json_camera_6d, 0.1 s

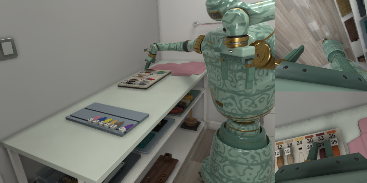R 80 -210 1870, -33 78 54, 51 -33 79, 22. L 341 -38 730, 13 93 34, -26 -30 92, 110. Base. Camera 490, -10 -94 -33
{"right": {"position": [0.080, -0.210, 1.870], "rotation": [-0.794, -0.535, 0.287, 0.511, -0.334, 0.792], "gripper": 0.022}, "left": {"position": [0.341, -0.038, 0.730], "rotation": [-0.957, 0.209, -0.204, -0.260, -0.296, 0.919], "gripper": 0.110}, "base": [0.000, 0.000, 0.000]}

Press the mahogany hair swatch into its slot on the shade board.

{"right": {"position": [0.080, -0.205, 1.872], "rotation": [-0.796, -0.534, 0.285, 0.508, -0.335, 0.794], "gripper": 0.000}, "left": {"position": [0.341, -0.038, 0.730], "rotation": [-0.957, 0.208, -0.204, -0.260, -0.296, 0.919], "gripper": 0.110}, "base": [0.000, 0.000, 0.000]}
